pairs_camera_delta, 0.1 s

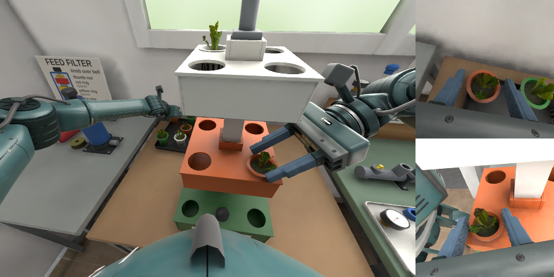R 102 40 260, -84 49 24, -18 -66 73, 53. L -173 -124 728, 11 -3 99, 99 9 -10, 61. Base. Head 0 42. Camera 465, 0 -74 -67

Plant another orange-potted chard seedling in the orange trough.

R: position x=+0 y=+1 z=+0 rotation rx=+0.0 ry=+0.1 rz=-0.1 grip=-1 | L: position x=+1 y=+1 z=+1 rotation rx=+0.0 ry=+0.1 rz=+0.1 grip=-10 | base forward=+0 left=+0 turn_left=+0.0 | head pan=+0.0 tilt=-0.1
